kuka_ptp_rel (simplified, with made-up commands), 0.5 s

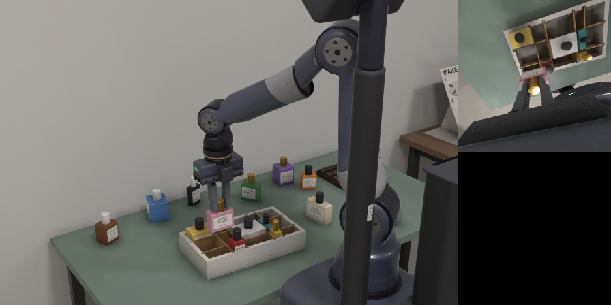R joints -34 17 101 0 62 38, 357 199 183, -1 -1 -100, -6 -100 1, 22. Torso joints 518. Base. Camera -799 908 899, 77 -49 -39, -55 -84 -2

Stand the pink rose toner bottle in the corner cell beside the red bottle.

PTP_REL {A1 -1.68, A2 5.42, A3 3.38, A4 -0.29, A5 -9.09, A6 1.83}
GRIP(0.1)
